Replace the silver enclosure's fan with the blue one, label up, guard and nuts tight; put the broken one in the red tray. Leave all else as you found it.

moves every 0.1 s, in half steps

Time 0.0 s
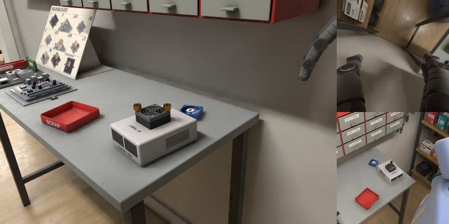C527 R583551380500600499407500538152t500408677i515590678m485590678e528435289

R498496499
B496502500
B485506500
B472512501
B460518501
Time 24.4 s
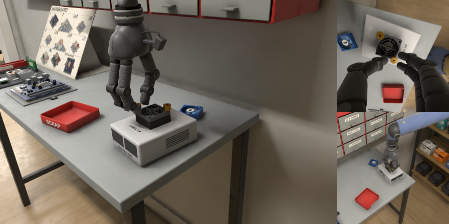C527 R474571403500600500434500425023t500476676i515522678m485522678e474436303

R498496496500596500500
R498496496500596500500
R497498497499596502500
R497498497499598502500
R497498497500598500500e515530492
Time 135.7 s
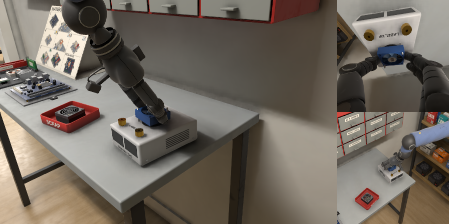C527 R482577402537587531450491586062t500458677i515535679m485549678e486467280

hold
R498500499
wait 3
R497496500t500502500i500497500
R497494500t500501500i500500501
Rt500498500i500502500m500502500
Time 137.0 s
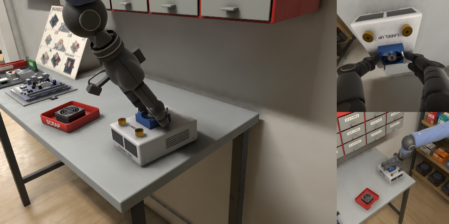C527 R482578402537587531450491586072t500453677i515541679m485553678e486467280

Rt500499499i500505499m500494500
Rm500494500
R497494497
R497474497
R493452502498498499500
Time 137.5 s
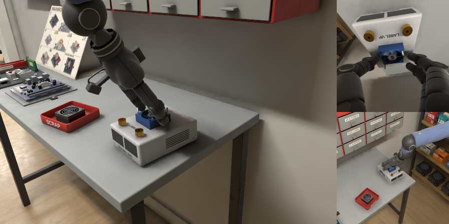C527 R482576402537587531450491586072t500452676i515546678m485547678e486467279

R473438514493494502500m500499500
R449440528488490505500e485434550
R425462544485486508500e479424581
R407484553481482510500e474422606
R402494556479480513500e472432615
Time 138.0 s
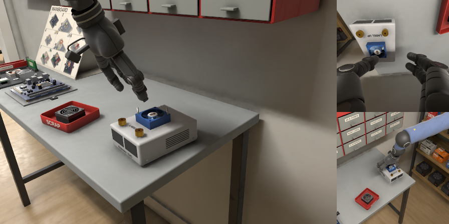C527 R467565411530592525442497581072t500452676i515546678m485547678e481448297

R400496555480480515500e469444609
R400496555482480516500e468460608
R400496555482478516500e468468601
R400496558482478516500e467474600
R400498558483478517500e465482598
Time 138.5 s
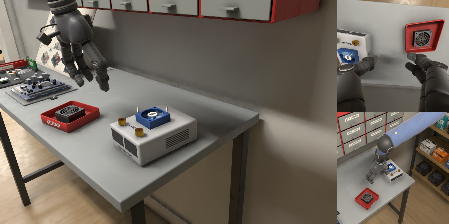C527 R440565426514598511427503569072t500452676i515546678m485547678e470434327

R402498556483478517500e466488594
R404502553486478517500e468498588
R426528540490484515500
R454556527494490511500
R479558513
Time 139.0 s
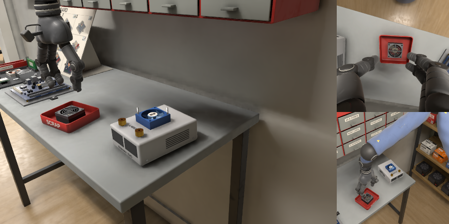C527 R419571438501600500417501556072t500452676i515546678m485547678e462434350

R492544504
R497522497
hold
hold
hold
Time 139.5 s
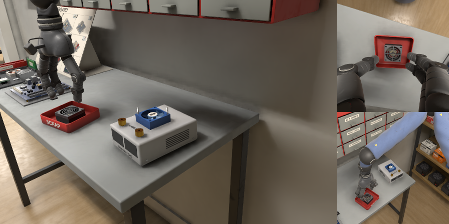C527 R418578438500600500417500555072t500452676i515546678m485547678e463437353

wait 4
R498498499
hold
hold
hold
R497514497
R498532496
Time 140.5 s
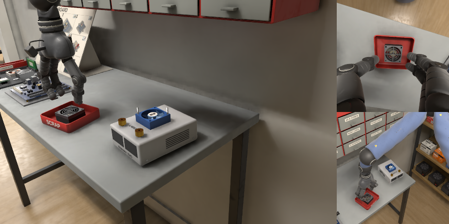C527 R418580438500600500417500555072t500452676i515546678m485547678e463438354

R498544496
R500542497
R498536499e511532515
R496526499
R498514499
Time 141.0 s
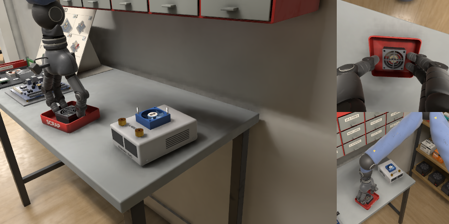C527 R418591438500600500417500555072t500452676i515546678m485547678e465444358

hold
hold
R496496499
Rt500510500i500490500m500490500
hold
hold
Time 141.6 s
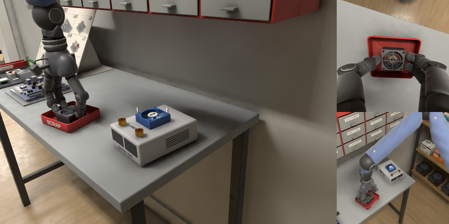C527 R418591438500600500417500555059t500459676i515540678m485540678e465444358

hold
Rt500505500i500495500m500495500
Rt500508500i500493499m500493499
Rt500510500i500491499m500491499
Rt500512499i500490498m500489498
R498498499t500513498i500489498m500488498
Rt500515497i500488498
hold
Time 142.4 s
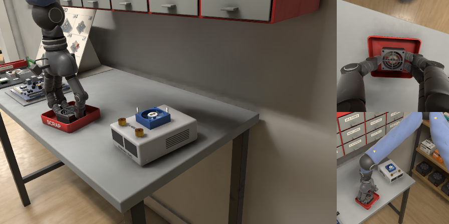C527 R418591438500600500417500555055t500460678i515538678m485538678e465444358

hold
R498474499
R498446499
R498416499
R504402495
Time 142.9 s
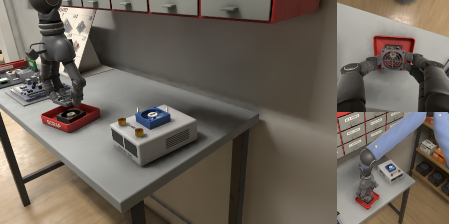C527 R419578437500600501417500555055t500460678i515538678m485538678e464438354

R531410484498504499500e507468441
R563432471497508500500
R588464459499510502500
R601486454500512500500
R603498451500514497500e537526427
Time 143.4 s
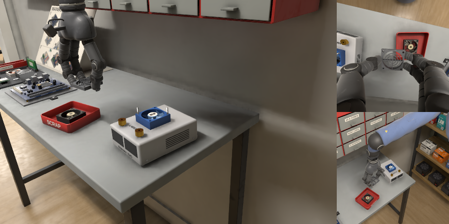C527 R440566428499600501422499562055t500460678i515538678m485538678e469435333

R602498452500514497500e535528430
R602498452498512499500e531528432
R602498452498512499500e525528435
R602498452500514497500e523528438
R602496452500514497500e520526441
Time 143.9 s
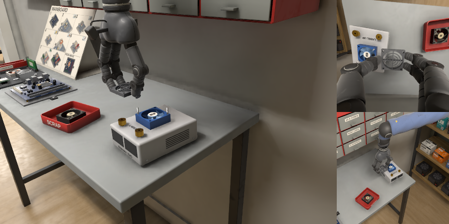C527 R468566415499600500430499571055t500460678i515538678m485538678e477442313

R597496455500512497500e517526449
R590498458498510496500e514524457
R568498468498508496500
R543496479500506497500
R520496488500504497500
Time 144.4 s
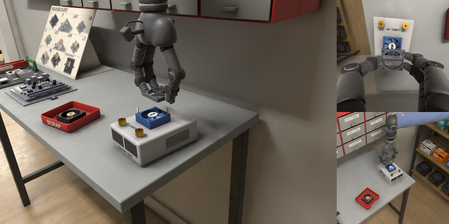C527 R487566406500600501436500577055t500460678i515538678m485538678e480447301

R504496495
hold
hold
hold
R486504489
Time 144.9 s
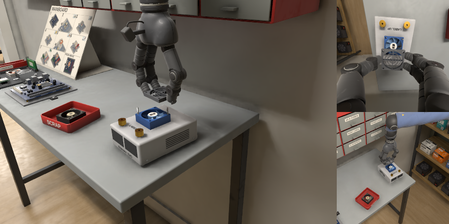C527 R487566406501600500436500577055t500460678i515538678m485538678e480447301

R473510480
R471514479
R477516481
R486514489
R493510496
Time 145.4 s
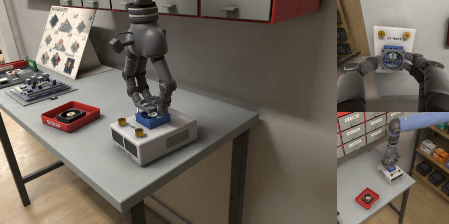C527 R482571402501600500436500577055t500460678i515538678m485538678e482450297

R497508500
R498508499
hold
hold
R498498499
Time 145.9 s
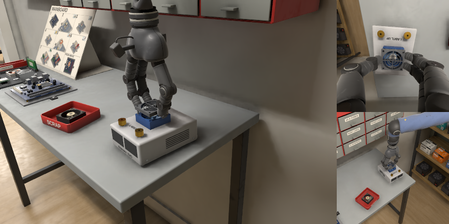C527 R482573402501600500436500577055t500461678i515538679m485538678e482450298

hold
hold
R498506499
R498516499
R497512500
R496504499
